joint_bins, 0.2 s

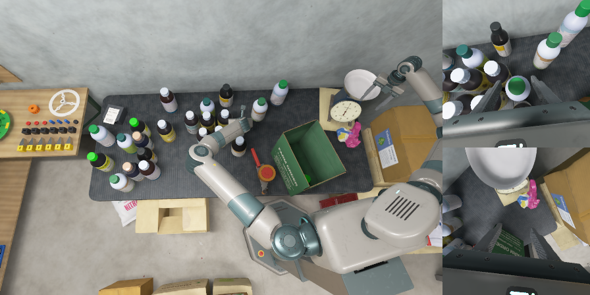R joints 58 63 -48 88 86 -104 -103, 567 -502 1156, -10 15 -98, -84 -55 0, 80. L joints 83 33 -116 92 48 -43 70, 739 169 990, 50 -13 -86, -25 -97 0, 82. Torso joints 930. Base. Camera 171 417 2279, 32 -7 -95, -28 -96 -2

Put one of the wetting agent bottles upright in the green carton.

128 128 128 128 128 128 128 159 122 126 128 122 123 132 130 164 128 128 128 128
